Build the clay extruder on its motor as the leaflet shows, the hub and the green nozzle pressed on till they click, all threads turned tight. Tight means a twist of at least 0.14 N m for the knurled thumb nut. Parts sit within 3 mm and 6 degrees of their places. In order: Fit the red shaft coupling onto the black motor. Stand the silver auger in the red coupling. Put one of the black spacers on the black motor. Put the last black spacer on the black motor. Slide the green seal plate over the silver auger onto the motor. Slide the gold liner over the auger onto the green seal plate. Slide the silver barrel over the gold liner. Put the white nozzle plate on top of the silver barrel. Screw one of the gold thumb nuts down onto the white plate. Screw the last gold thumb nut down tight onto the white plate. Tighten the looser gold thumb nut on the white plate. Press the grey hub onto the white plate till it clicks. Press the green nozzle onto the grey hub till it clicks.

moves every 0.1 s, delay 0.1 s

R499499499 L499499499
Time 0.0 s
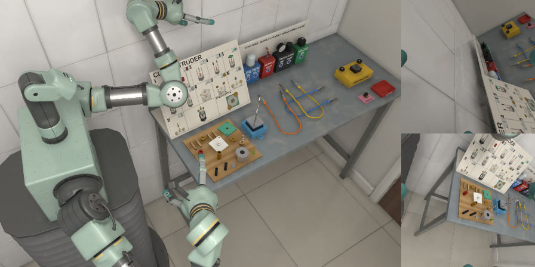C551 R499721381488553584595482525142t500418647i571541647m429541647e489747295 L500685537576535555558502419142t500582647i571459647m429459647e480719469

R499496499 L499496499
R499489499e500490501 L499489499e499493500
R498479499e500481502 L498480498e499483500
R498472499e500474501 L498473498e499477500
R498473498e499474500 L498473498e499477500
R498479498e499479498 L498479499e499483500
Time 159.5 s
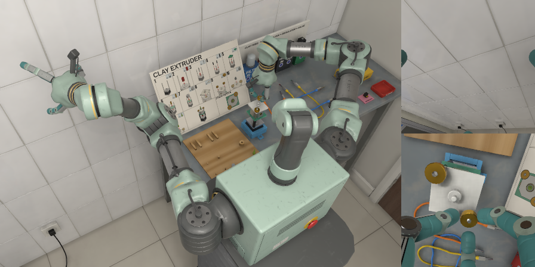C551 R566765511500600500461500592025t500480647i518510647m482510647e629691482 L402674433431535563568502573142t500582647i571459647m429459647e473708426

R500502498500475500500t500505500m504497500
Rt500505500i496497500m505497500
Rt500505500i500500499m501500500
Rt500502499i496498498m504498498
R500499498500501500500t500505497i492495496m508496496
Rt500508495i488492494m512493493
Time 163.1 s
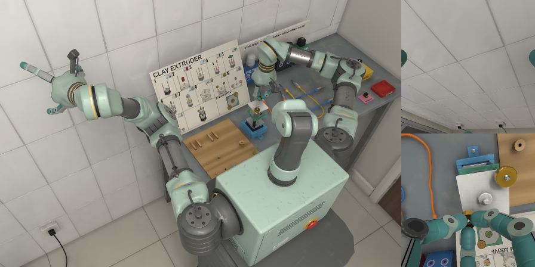C551 R565765511500600501404500527008t500490644i512506645m489506645e630711482 L402674433431535563568502573142t500582647i571459647m429459647e473708426

R500502498499520500500t500490502i505504501m494504501
Rt500490503i506505502m493504502
R500501498t500493502i507505502m492504502
R500500498t500498501i504503502m493503503
Ri501501501m498501501
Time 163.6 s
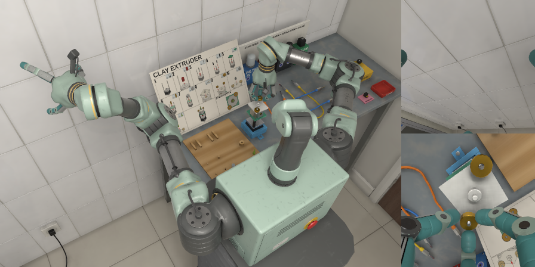C551 R566766511500600500419500558023t500480646i517510646m483510646e630714482 L402674433431535563568502573142t500582647i571459647m429459647e473708426

R500497498501496500500m501500500
R499495498501476500500m502499499
R499493498500452500500
R500494498500435500500
R500496498500429500500
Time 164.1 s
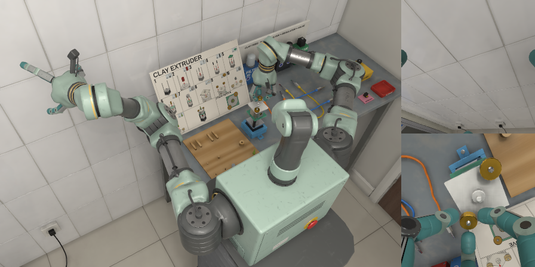C551 R565765511500600500407500536026t500479647i518511647m482511647e630712482 L402674433431535563568502573142t500582647i571459647m429459647e473708426

R500498499500428500500
R500498499500428500500
R500498499500428500500
R500498498500428500500
R500498498500428500500e498487502
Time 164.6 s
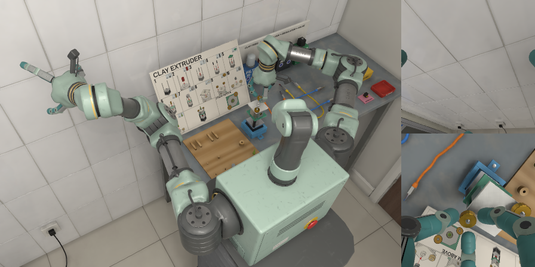C551 R566765511500600500425500434025t500479647i518511647m482510646e630707482 L402674433431535563568502573142t500582647i571459647m429459647e473708426

R500498498500428500500
R500498499501428500500
R499499499501428500500
R499499498500428500500
R500498498500428500500
